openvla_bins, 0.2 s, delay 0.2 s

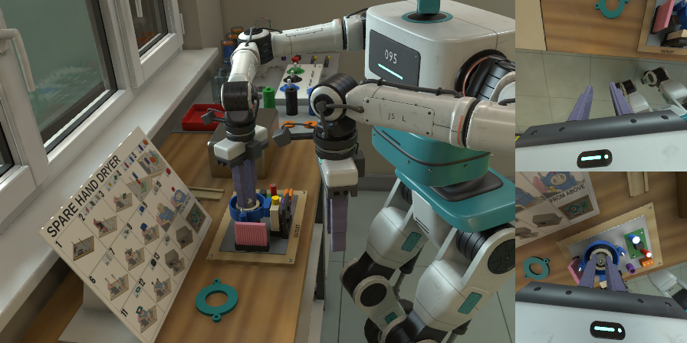R -25 65 1235, 7 86 50, 65 -42 64, 20. L 137 112 925, 8 87 49, -4 -49 87, 40. Base. Camera 764, -8 -86 -50

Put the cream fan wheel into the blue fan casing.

128 126 127 128 128 128 64 128 128 128 128 128 128 80 128 128 128
